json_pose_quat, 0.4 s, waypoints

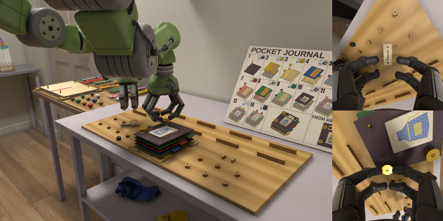R 467 72 867, 2 7 -100, -95 32 0, 18, tips 18 -18 130, 18 17 131, -18 10 128, -18 -8 128. L 456 225 866, -11 -17 -98, 66 72 -20, 33, tips 19 25 131, 18 -25 131, -18 -24 131, -18 24 130. Base. Camera -100 -529 1183, 66 68 -33, 71 -70 -2
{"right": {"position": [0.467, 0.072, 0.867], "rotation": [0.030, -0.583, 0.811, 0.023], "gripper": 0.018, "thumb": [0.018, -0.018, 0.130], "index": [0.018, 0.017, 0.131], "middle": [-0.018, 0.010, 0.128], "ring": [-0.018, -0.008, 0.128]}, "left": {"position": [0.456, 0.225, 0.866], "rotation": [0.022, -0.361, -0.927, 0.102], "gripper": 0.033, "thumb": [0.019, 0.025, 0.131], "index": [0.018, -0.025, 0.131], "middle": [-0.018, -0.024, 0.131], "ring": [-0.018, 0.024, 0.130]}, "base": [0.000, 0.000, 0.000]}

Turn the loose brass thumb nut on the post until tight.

{"right": {"position": [0.479, 0.060, 0.866], "rotation": [0.039, -0.162, 0.986, 0.005], "gripper": 0.004, "thumb": [0.018, -0.014, 0.128], "index": [0.018, 0.010, 0.128], "ring": [-0.018, -0.009, 0.128]}, "left": {"middle": [-0.018, -0.025, 0.131], "ring": [-0.018, 0.025, 0.130]}}
